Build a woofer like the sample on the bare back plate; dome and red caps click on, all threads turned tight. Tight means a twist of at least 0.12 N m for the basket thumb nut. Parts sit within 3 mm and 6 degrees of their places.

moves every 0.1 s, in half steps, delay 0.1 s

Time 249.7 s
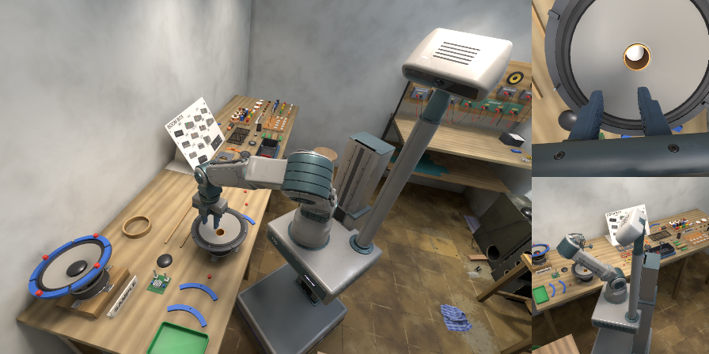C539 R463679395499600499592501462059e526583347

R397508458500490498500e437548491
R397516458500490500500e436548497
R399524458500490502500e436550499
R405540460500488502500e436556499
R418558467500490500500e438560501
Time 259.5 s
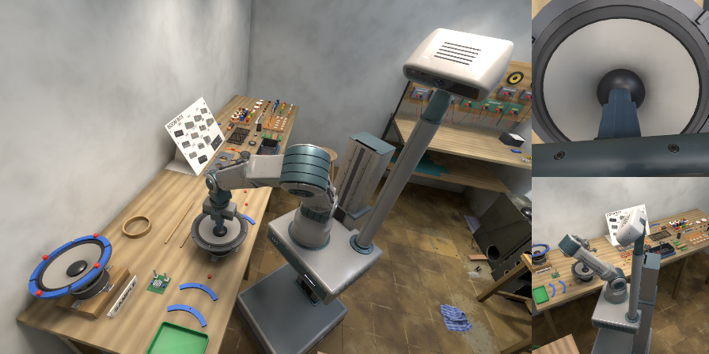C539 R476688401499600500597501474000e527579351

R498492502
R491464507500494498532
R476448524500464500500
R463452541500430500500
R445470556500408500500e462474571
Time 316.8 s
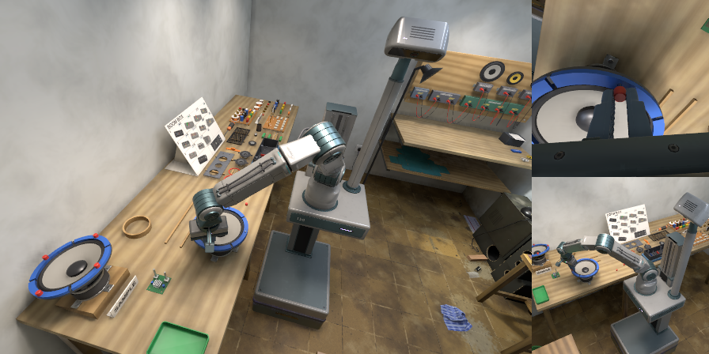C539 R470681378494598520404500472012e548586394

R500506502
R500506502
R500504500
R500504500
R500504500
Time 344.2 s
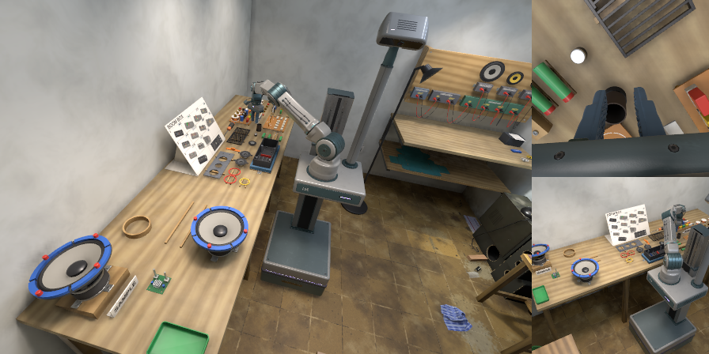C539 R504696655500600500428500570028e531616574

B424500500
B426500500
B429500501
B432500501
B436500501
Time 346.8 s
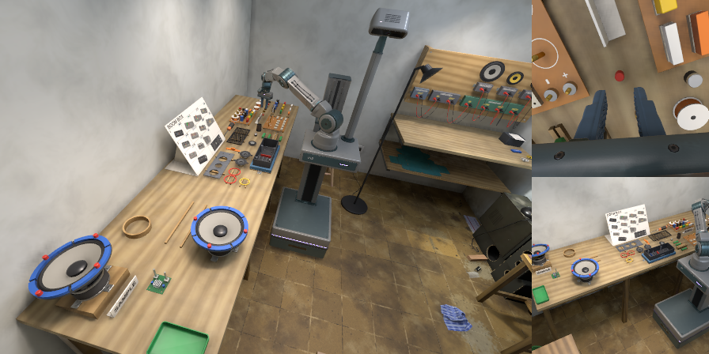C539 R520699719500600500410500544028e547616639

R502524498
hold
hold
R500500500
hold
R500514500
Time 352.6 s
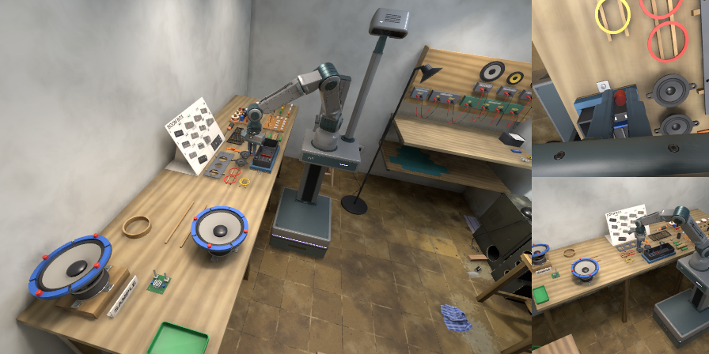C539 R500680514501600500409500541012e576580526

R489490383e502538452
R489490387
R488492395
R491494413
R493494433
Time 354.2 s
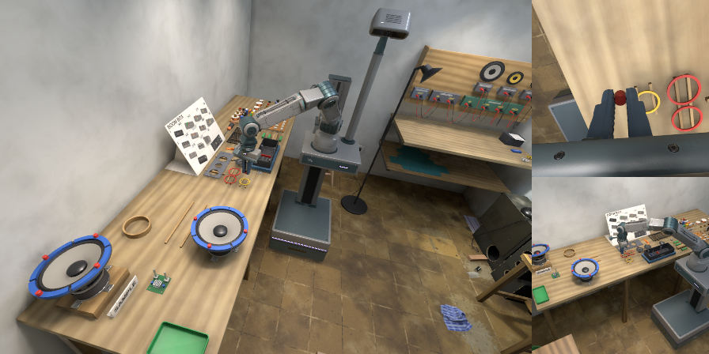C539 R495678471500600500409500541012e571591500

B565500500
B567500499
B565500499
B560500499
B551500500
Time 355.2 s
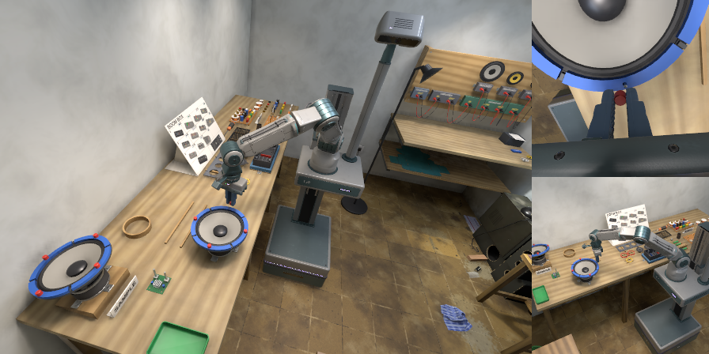C539 R483678425500600500409500541012e560592456

hold
hold
hold
hold
R494502498
R488502495
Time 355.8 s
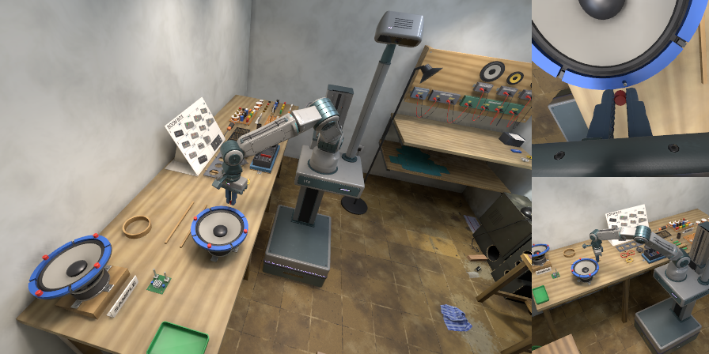C539 R484678425500600500409500541012e560592456

R488502497
hold
R500500500
hold
hold
R500502500
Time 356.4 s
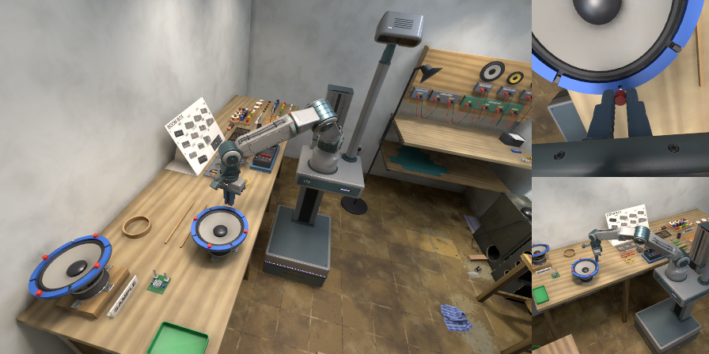C539 R482678424500600500409500541012e559593456

R500506500
R500510500
R500512500
R500512500
R500514500
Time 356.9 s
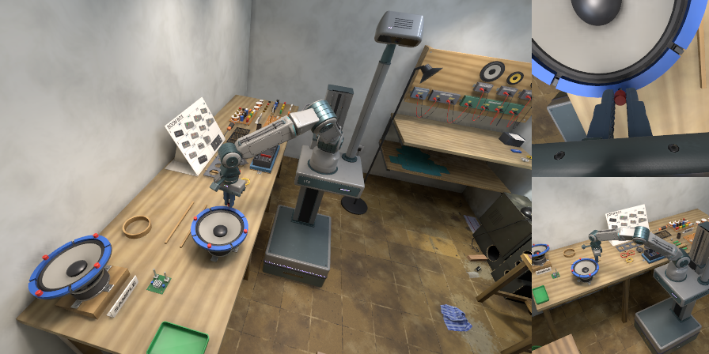C539 R482680424500600500409500541012e559594456

R500514500
R500512500500500502500
R500512500
R500510498
hold
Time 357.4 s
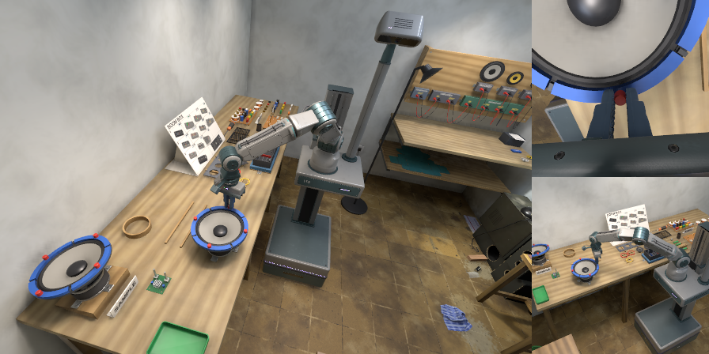C539 R482683424499600500409500541012e559594455

hold
R500506498
R500508498
R500512498
R500516498
R500520498
R500522498
R500522498
hold
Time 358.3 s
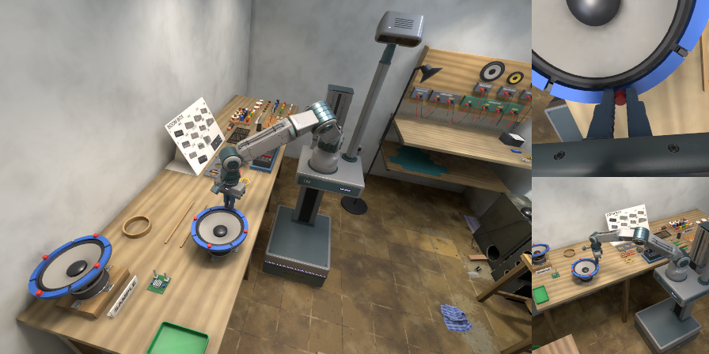C539 R482683425499600500409499541012e558595455

hold
R500512498
R500504498
R500500498
R500498498
R500496498
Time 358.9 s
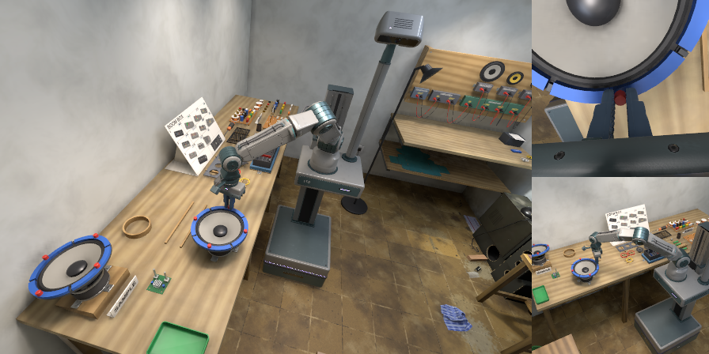C539 R482683425500600500409500541012e558594455

hold
hold
R500500500
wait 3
R500500500500500500510
hold
hold
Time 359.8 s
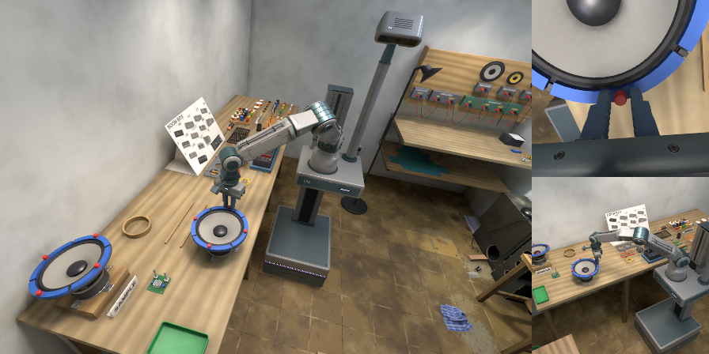C539 R482683424499600500409500541022e558594455

hold
R500498500
R500494500
R500484500
R500466500
R504446502
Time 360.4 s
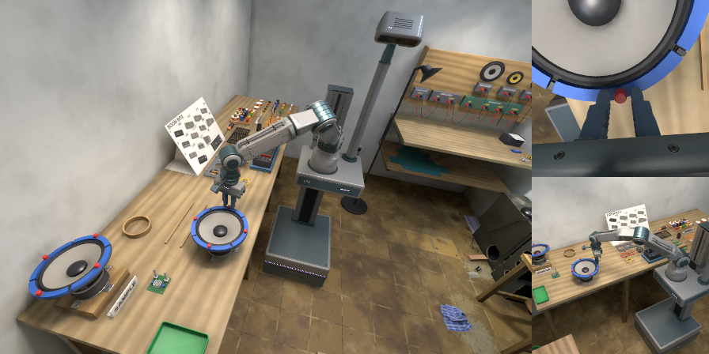C539 R482680424499600500409500541022e559593456

R513426509
R526420520500500500540
R541424535500500500540
R552438546502500498540
R558448547502500498512
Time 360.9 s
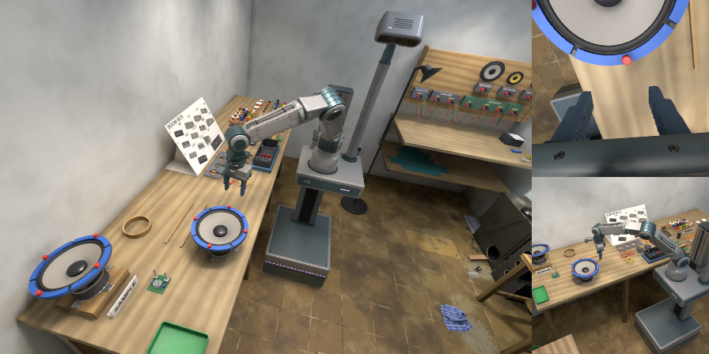C539 R489662431500600500409500541067e568581464

R555458545e553452538
R545466536500500500500
R530478527
R515488513
hold
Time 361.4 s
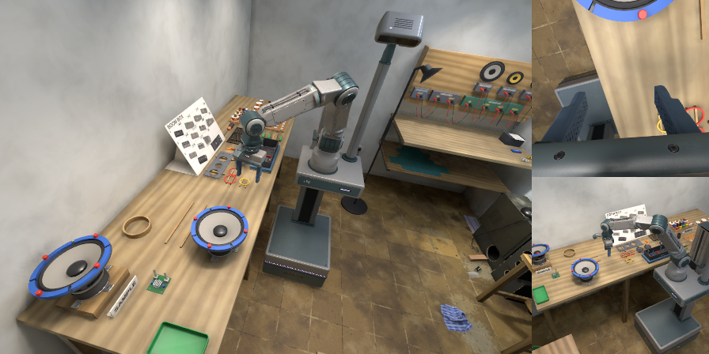C539 R499655439500600500409500541070e577572472

hold
hold
hold
hold
hold
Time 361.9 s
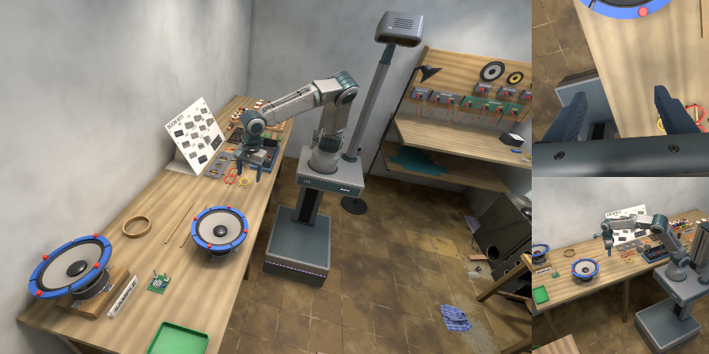C539 R499655439500600500409500541070e577572472

hold
hold
hold
hold
hold
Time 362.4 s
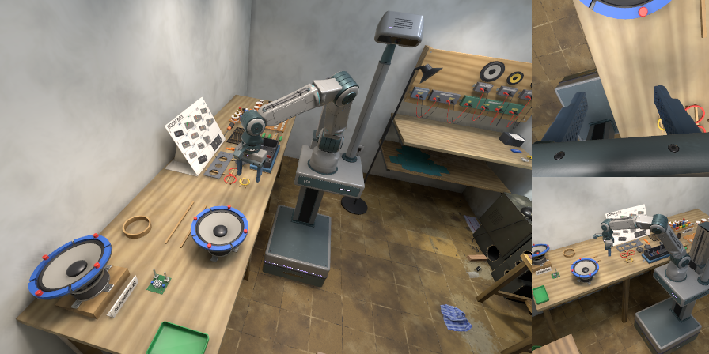C539 R499655439500600500409500541070e577572472

done
